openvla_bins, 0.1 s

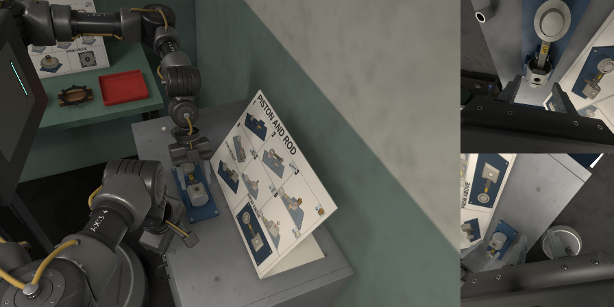R -126 199 821, 13 53 84, -37 81 -46, 40. L -98 81 1016, 13 92 38, 94 -23 24, 62. Camera 898, 4 -66 -75

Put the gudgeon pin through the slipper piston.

124 118 135 127 121 116 93 125 119 129 132 141 132 107
